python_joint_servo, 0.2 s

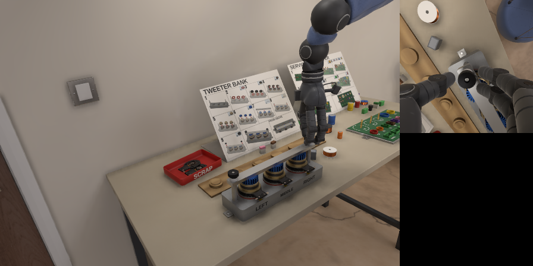R joints 130 32 -122 119 -67 25 34, 662 -149 999, -1 0 -100, -74 67 1, 35, tips 0 -30 177, 15 28 178, -15 28 178. Torso joints 581. Base. Camera 296 594 1382, 71 -58 -40, -66 -74 -11
arm.servo_j([2.277, 0.567, -2.138, 2.069, -1.161, 0.442, 0.591])
arm.gripper.move(0.035)
arm.move_thumb(0.000, -0.030, 0.177)
arm.move_index(0.015, 0.028, 0.178)
arm.move_middle(-0.015, 0.028, 0.178)
torso.move(0.581)
base.move(0.000, 0.000, 0.000)

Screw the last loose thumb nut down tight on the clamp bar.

arm.servo_j([2.293, 0.554, -2.165, 2.067, -1.135, 0.449, 0.186])
